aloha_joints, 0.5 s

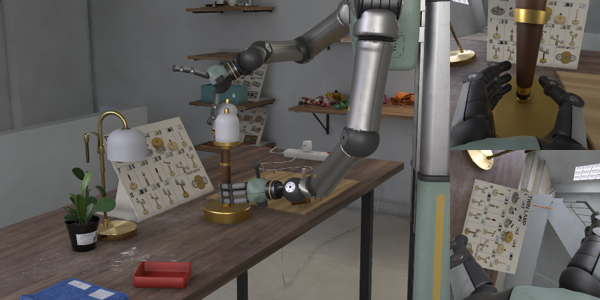R joints 51 44 -70 119 -18 -64 88, 634 -92 380, 85 16 -50, 49 10 86, 126, tips 0 -102 125, 23 102 129, 0 101 129, -23 102 129. L joints 5 8 -67 62 45 11 118, 507 -45 90, 93 -36 -12, -36 -93 -1, 48, tips 0 34 145, 23 -31 147, 0 -32 147, -23 -31 147. Torso joints 898. Base. Camera 194 1964 653, 15 -97 -21, -99 -15 -2
[0.084, 0.133, -1.175, 1.088, 0.788, 0.200, 2.060, 0.38, 0.000, 0.034, 0.145, 0.023, -0.031, 0.147, 0.000, -0.032, 0.147, -0.023, -0.031, 0.147, 0.896, 0.768, -1.227, 2.072, -0.318, -1.118, 1.530, 1.00, 0.000, -0.102, 0.125, 0.023, 0.102, 0.129, 0.000, 0.101, 0.129, -0.023, 0.102, 0.129, 0.898, 0.000, 0.000, 0.000]

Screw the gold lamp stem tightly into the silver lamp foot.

[0.084, 0.133, -1.175, 1.088, 0.788, 0.200, 2.060, 0.38, 0.000, 0.034, 0.145, 0.023, -0.031, 0.147, 0.000, -0.032, 0.146, -0.023, -0.032, 0.147, 0.895, 0.769, -1.226, 2.073, -0.320, -1.117, 1.530, 1.00, 0.000, -0.076, 0.144, 0.023, 0.102, 0.130, 0.000, 0.074, 0.147, -0.023, 0.103, 0.129, 0.898, 0.000, 0.000, 0.000]
